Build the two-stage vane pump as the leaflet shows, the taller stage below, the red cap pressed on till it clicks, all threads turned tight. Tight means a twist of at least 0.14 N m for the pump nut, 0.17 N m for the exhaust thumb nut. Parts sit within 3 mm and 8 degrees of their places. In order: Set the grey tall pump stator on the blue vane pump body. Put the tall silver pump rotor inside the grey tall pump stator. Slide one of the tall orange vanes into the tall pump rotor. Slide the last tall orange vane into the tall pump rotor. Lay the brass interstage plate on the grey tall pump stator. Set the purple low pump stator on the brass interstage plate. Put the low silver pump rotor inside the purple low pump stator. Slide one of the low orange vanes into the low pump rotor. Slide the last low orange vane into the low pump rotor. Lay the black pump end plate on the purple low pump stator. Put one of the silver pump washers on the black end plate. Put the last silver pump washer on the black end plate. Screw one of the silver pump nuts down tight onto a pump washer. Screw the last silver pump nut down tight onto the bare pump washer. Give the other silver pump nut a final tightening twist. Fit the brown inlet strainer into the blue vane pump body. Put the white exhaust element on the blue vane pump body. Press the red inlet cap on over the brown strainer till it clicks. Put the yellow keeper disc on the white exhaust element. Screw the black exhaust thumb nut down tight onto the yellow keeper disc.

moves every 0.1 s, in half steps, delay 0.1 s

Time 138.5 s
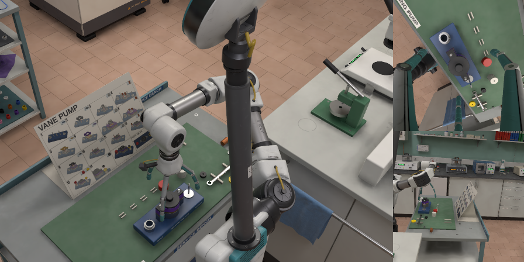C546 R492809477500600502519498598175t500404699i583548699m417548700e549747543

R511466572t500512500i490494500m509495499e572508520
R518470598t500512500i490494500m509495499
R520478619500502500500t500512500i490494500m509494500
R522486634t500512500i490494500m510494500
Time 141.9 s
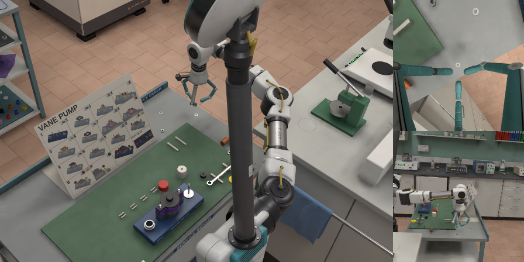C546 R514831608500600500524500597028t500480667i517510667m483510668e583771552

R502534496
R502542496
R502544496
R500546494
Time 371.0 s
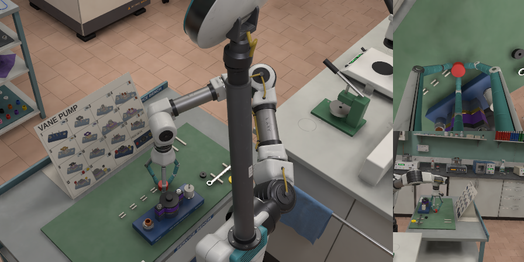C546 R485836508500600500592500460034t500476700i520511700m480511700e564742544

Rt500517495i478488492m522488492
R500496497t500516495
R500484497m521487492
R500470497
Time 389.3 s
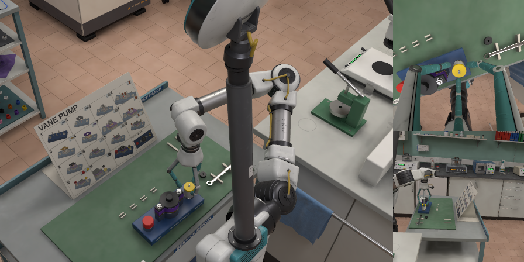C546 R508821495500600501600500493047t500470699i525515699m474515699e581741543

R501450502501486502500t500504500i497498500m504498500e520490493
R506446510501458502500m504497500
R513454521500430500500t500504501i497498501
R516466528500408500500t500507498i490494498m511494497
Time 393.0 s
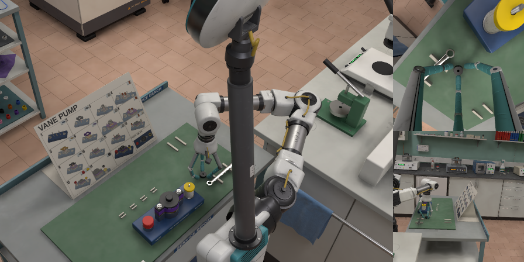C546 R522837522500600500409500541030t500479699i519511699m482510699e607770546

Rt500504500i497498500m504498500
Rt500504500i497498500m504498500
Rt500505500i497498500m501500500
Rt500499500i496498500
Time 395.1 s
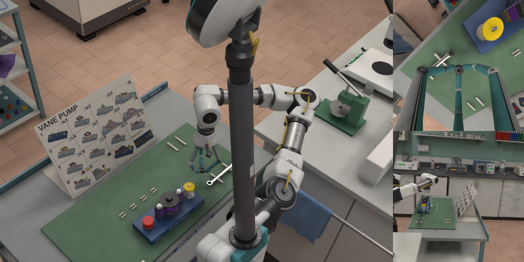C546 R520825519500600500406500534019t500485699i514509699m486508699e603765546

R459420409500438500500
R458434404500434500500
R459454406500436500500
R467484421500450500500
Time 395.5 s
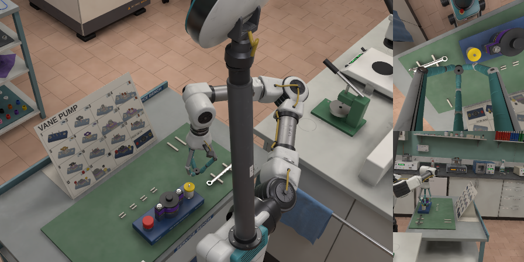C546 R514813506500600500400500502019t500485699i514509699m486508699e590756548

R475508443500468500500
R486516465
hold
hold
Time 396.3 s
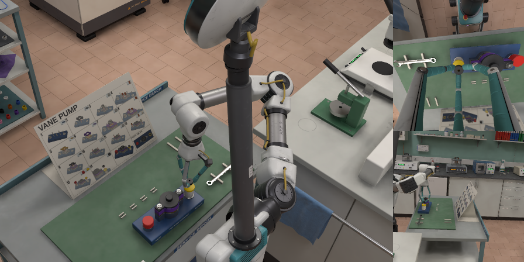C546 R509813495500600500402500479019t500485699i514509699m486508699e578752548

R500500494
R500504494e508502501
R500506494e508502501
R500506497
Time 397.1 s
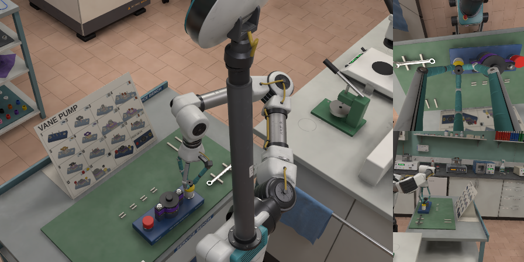C546 R509815495500600500402500479019t500485699i514509699m486508699e579753548

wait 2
Ri488492495m513493495
Rt500510496
hold
R499498496500508500500
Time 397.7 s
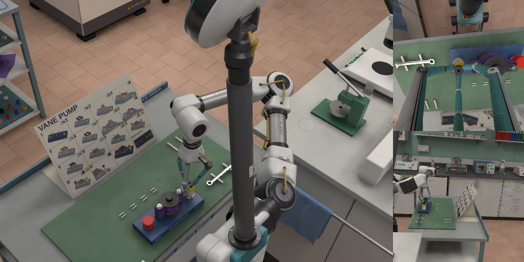C546 R509817495500600500402500479019t500485699i514508699m486508699e579753548

R500498494500548500500t500510497
R500498494500594500500e513486494
R500498494500630500500t500511497i486492495m514491495
R500498494500648500500t500512496i485491494m516490494e518476490
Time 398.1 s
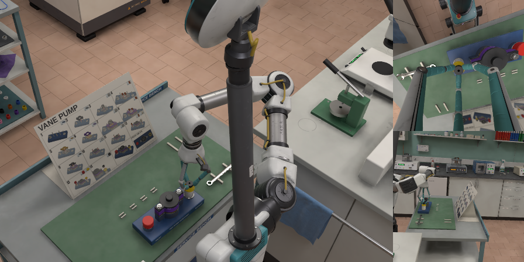C546 R509817495500600500400500509019t500485699i514508699m487508699e579752548

R500498494500656500500t500513496i484491494
R500498494500658500500e519474489
R500498494500658500500
R500498494500656500500e518474487
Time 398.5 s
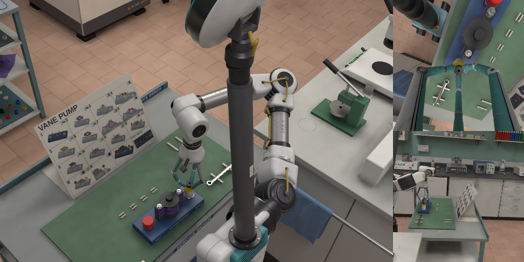C546 R509817495500600500442500581019t500485699i514508699m487508699e580748546

R500498494500656500500
R499498496500656500500e518470484
R498498494500658500500t500508498i488493496m511493496
R499498496500658500500i487493495m512492495
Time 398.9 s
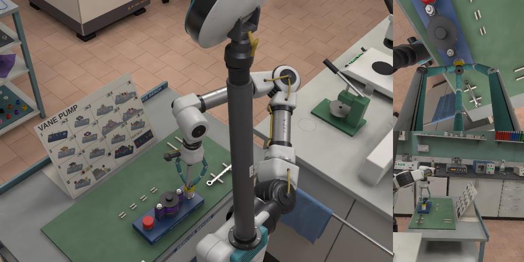C546 R509817494500600500524500597019t500485699i515508699m487508699e582743544

R499498496500658500500i488493495m511492496e514476485
R497498497500656500500t500509497i485492494m512491495
R497498497501656502500t500508497i487494495m510492496
R497498497500658500500
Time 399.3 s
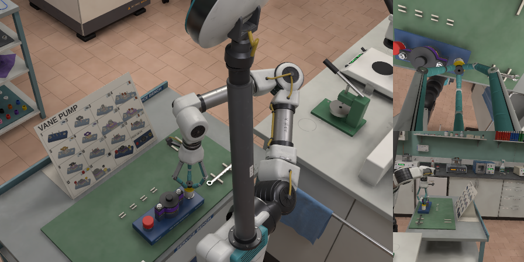C546 R509817494500600500590500544019t500485699i515508699m487509699e583738541

R497498497500658500500
R499498498500658500500t500508498e507502499
R499498498500656500500
R500498497500656500500e504512505
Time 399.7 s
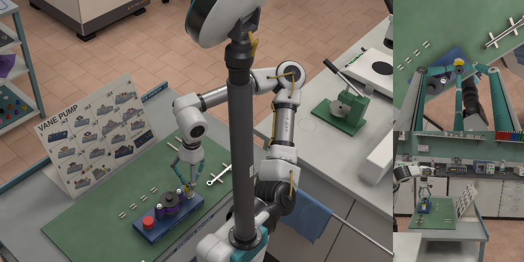C546 R509817494500600500591500459019t500485699i515508699m487508699e584734540

R500498497500656500500
R500498497502658499500e501512507
R500498497502658499500
R500498497500658500500e505508503
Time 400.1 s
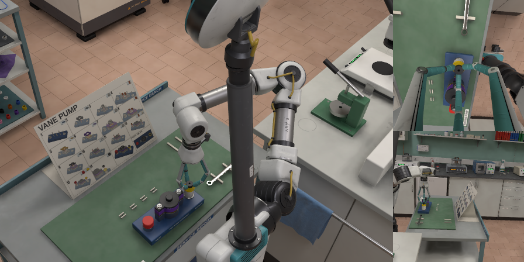C546 R509817495500600500527500404019t500484699i515508698m487508699e584735540

R502498499500658500500e508506501
R502498499500648500500
R500498497500608500500
R500498497500562500500
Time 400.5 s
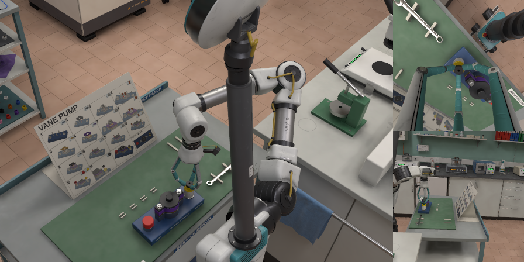C546 R509817495500600500446500416019t500485699i515508698m487508699e584735540

hold
hold
hold
hold
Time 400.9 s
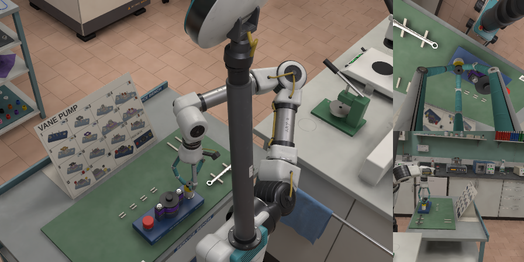C546 R509817495500600500432500427019t500484699i515508698m487508699e585734539

hold
Rt500505498i493497498m506496498
Rt500499500i499500500m500500501
Ri501500500m499500500
Rt500499500i501501500m499501500
Rt500498500i502501500m498501499
Rt500497500i502502500m498501500
Rt500497500i502501500m497501500
Rt500498500i501501500m497501500
R500496497500476500500m498501500
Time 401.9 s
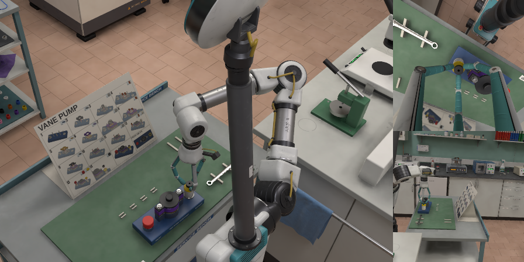C546 R509817495500600500432500427028t500480699i518510699m483510699e585734539

R502494496500432500500t500499500
R502492496500392500500e502526514
R502494496500366500500e497530515
R500496497500358500500
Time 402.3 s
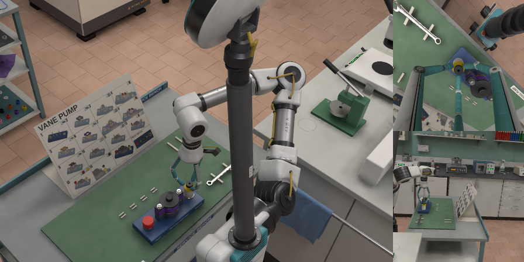C546 R509816495500600500455500411030t500478699i519511699m481510699e584736540

R499498496500354500500
R500498497500354500500e497536518
R500498497501352502500
R502498496501352502500
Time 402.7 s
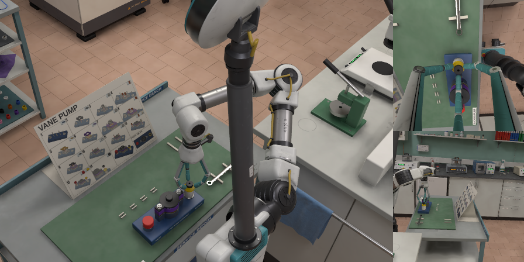C546 R509816495500600499533499406030t500478699i519511699m481510699e583741543

R500498497501352502500e496534514
R500498497502352499500
R500498497500352500500e496530511
R499498496500352500500
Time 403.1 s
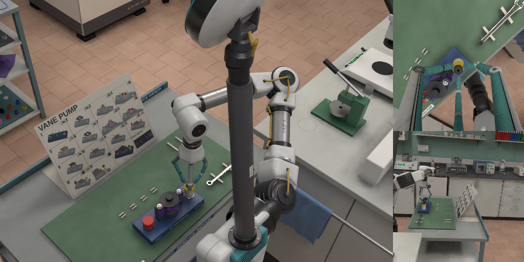C546 R509816495500600500592500460030t500478699i519511699m482510699e581745545

R500498497500352500500e499530511
R500498497500352500500
R500498497500352500500
R500498497500354500500e499526508
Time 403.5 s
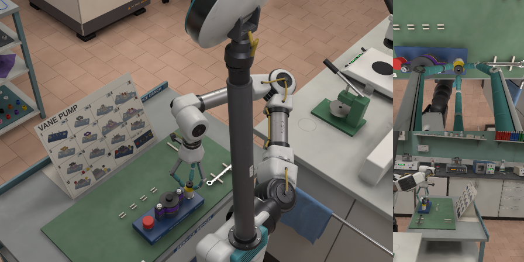C546 R509816495500600500592500540030t500478699i519511699m482510699e580750547

R500498497500354500500
R500496497500352500500
R499498496500352500500e495530510
R500498497500352500500
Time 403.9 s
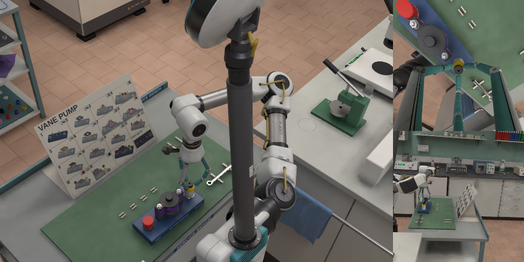C546 R509816495500600500533500594030t500478699i519511699m482510699e578754548

R500498497500352500500e501528507
R500498497500352500500
R500498497500352500500
R499498496500352500500e495528507
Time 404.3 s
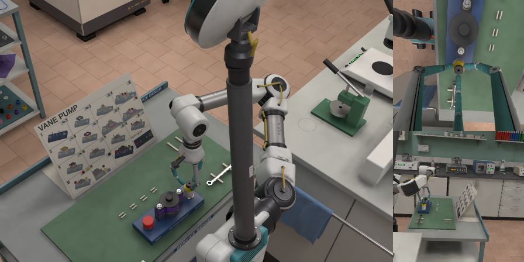C546 R509816495500600500453500588030t500478699i519511699m482510699e576758550

R499498496500352500500
R500500497500352500500
R500502497500354500500e497528505
R500504497500378500500t500504500i497498500m504498500
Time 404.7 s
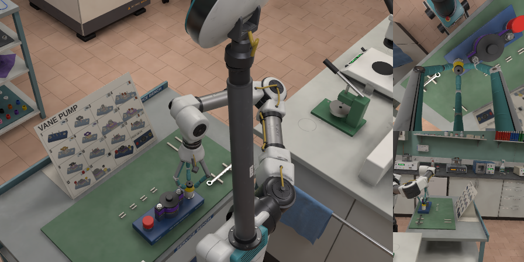C546 R509816495500600500403500526030t500478699i519511699m482510699e574762551

R500502497501420502500
Rt500504500i497498500m504498500
Rt500504500i497498500m504498500
Rt500504500m501500500
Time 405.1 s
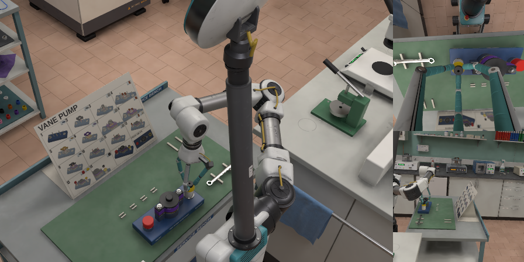C546 R509817495500600500404500473023t500482699i516509699m484509700e573765551

Rt500501500i498499500m503498499
Rt500506498i492495497m510494496
Rt500511495i485491494m517491493
R499498496502526499500t500513495i483490493m518490493
R499498496500568500500
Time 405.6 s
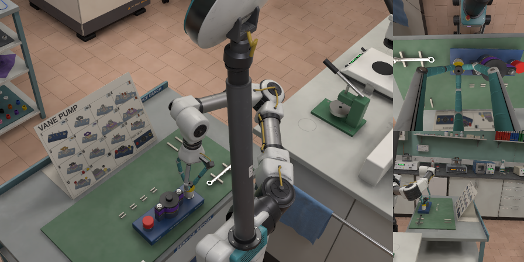C546 R509817495500600500404500471019t500485698i514508699m486508699e573765551

R499496496500608500500e515482495
R500496497500634500500m516489494
R500496497500644500500i484492494m515489494
R500498497500646500500e519480494
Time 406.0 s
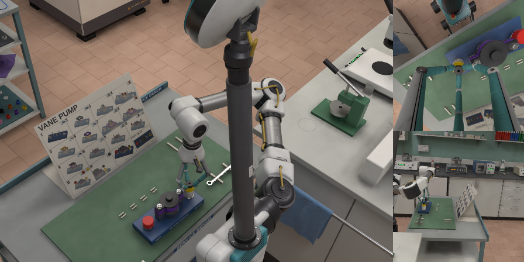C546 R509817495500600500404500528019t500485698i514508699m487509699e574762551

R499498496500646500500
R499496496500648500500e522478495
R500496497500648500500
R500496497500648500500e522480495
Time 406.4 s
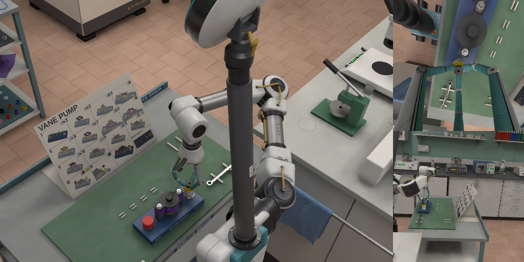C546 R509817495500600500455500589019t500485698i514508699m487509699e576758550

R500498497501648502500
R500498497501648502500m515488494e523478493
R500498497501648502500
R500496497500648500500
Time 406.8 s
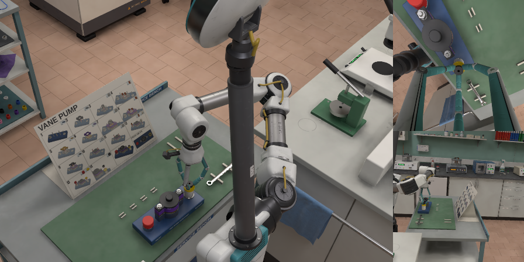C546 R509817495500600500535500594019t500485698i514508699m487508699e577755549

R500496497500648500500e519478492
R500496497500648500500
R500496497500648500500
R500498497500648500500e518478490
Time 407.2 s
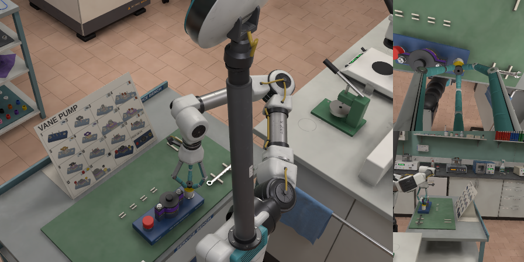C546 R509817495500600500592500538019t500485698i514508699m487508699e579750547

R500498497501648502500
R500496497501648502500
R500496497500648500500e517478489
R500498497500648500500
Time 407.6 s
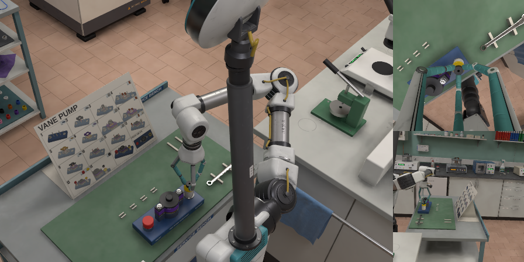C546 R509817495500600500591500458019t500485698i514508699m487508699e581746546

R500496497500648500500e514474485
R500496497500648500500
R500498497500648500500i484491494m515487493e515472484
R500498497500648500500
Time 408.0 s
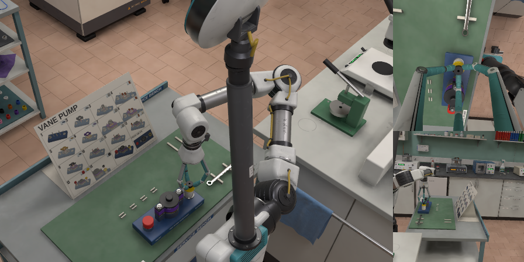C546 R509817495500600500531500405019t500485698i514508699m487508699e583742544

R500496497500648500500
R500496497500648500500e514472483
R500496497500624500500
R500498497500580500500
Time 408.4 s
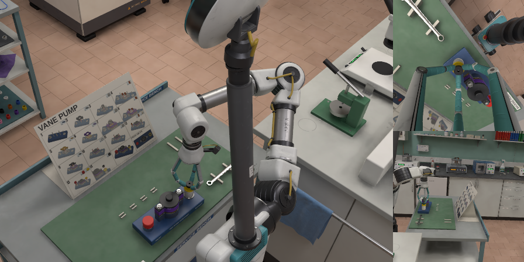C546 R509817495500600500452500412019t500485698i514508699m486508699e584737541

hold
R500496497
hold
hold
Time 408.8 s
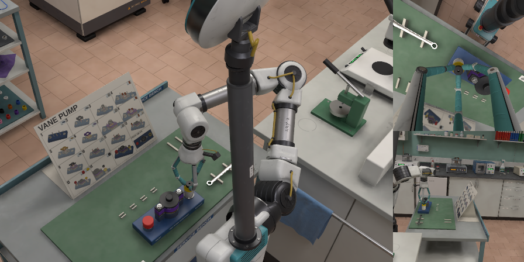C546 R509817495500600500432500427019t500485698i514508699m486508699e585735540

Rt500509497i489493495m512491495
Rt500503499i496497499m504497499
Rt500499500i501500500m499500500
Rt500499500i501501500m499501500
Rt500498500i501501500m499501500
Rt500498500i502501500m498501500
Rt500498500
Rm497501500
R500498497502492499500t500498500i501501500
R500496497502454499500
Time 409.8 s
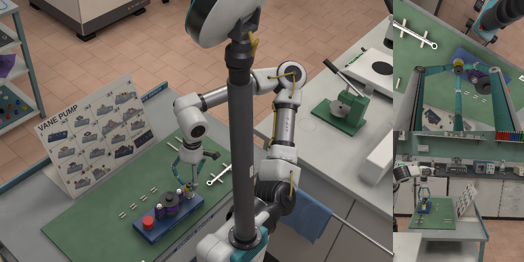C546 R509817495500600500432500427028t500480699i517510699m482510700e585734540

R499494496500410500500t500499501
R499494496500376500500t500499501i501500501e499532517
R500496497500362500500
R500496497500356500500i501500500
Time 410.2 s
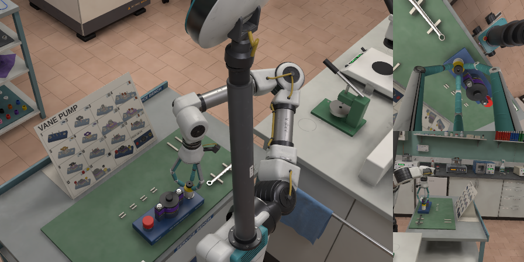C546 R509816495500600500473500404031t500478700i519511700m481510700e584737541

R500496497500354500500e499534517
R500498497500352500500
R500498497500352500500
R500498497500352500500e497534515
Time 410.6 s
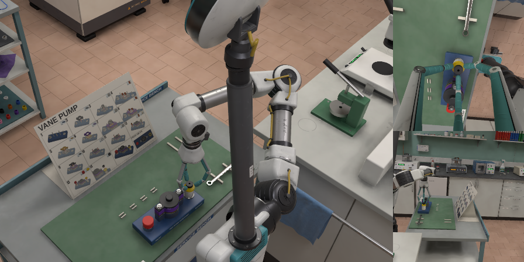C546 R509816495500600500552500414031t500478700i519511699m481510700e582742544

R500498497501352502500
R500498497501352502500e498528510
R502498496501352502500
R500498497500354500500
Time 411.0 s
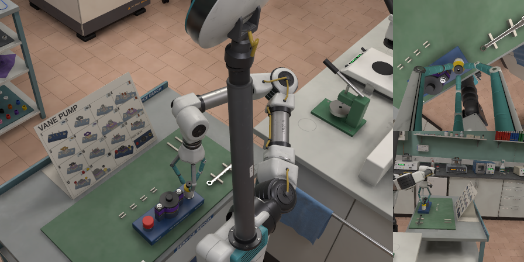C546 R509816495500600500598500480031t500478700i519511699m481510700e581747546

R500498497500354500500e498530510
R500498497502352499500
R500498497500352500500e497528508
R500498497500352500500
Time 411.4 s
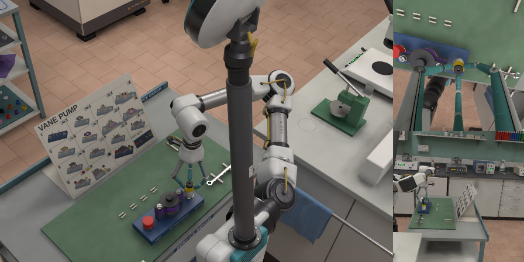C546 R509816495500600500575500566031t500478700i519511699m481510700e579752548

R500498497500352500500e497530508
R500498497500352500500
R500498497500352500500e499526508
R499498496500352500500
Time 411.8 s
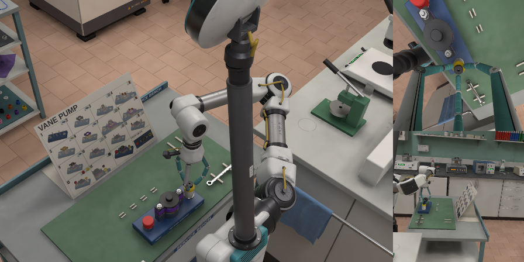C546 R509816495500600500513500599031t500478700i519511699m481510700e578755549

R500498497500352500500
R500498497500352500500e498528507
R500498497500354500500
R500498497500354500500
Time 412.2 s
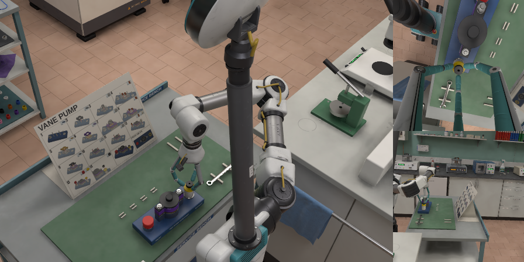C546 R509816495500600500436500577031t500478700i519511699m481510700e576759550

R499498496500352500500e495528507
R499502496500352500500
R500502497503360500500t500503500i498499500m503499500
R500502497503398500500t500506500i496498500m505498500e501518504
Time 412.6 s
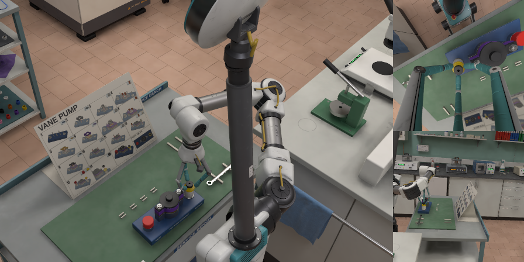C546 R509817495500600500400500506031t500478700i519511699m481510700e574763551

R500500497500442500500i496498500m505498500
R500500497500476500500t500506500i496498500m505497500
Rt500501500i496498500m501499500
Rt500502499i499500500m502499499
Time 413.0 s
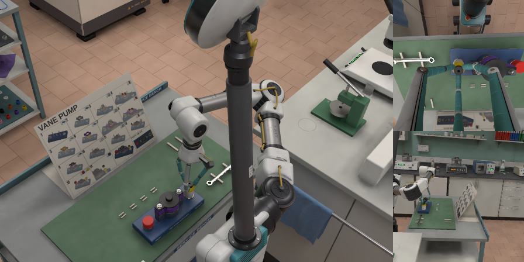C546 R509817495500600500404500471021t500484700i515509700m485509700e573765551

Rt500507498i493496498m509495497
Rt500512496i488492495m515492494
R499498496500508500500t500514495i485491494m517491493
R499498496500546500500m516491494
R499498496500590500500
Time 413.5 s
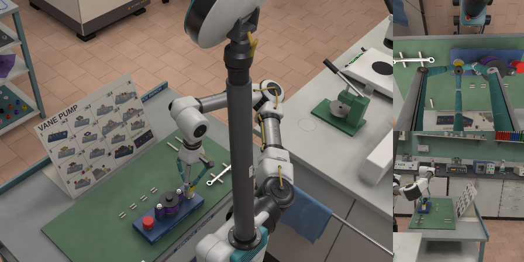C546 R509817495500600500404500472019t500485699i514508699m486508699e573765551

R499498496500624500500i484493494m516489494e517482496
R499498496500638500500m517488493
R499496496500644500500t500513496i483493494
R500498497500646500500e519480494
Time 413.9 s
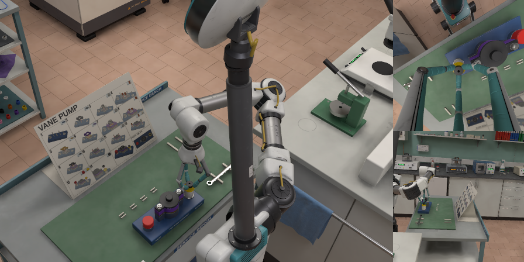C546 R509817495500600500404500528019t500485699i514507699m487509699e574762551

R500498497500648500500
R500498497500648500500
R500498497500648500500e522480495
R500498497500648500500t500510497i487496495m512490495
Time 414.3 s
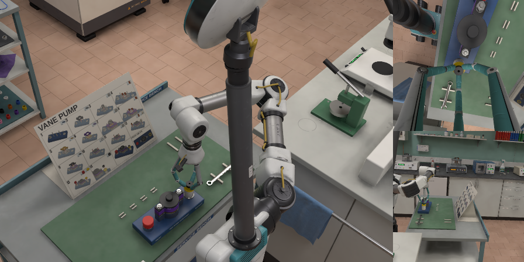C546 R509817494500600500455500589019t500485699i514507699m487509699e576759550

R500496497501648502500e523476493
R500498497500648500500
R502498499500648500500e519480492
R502498499500648500500
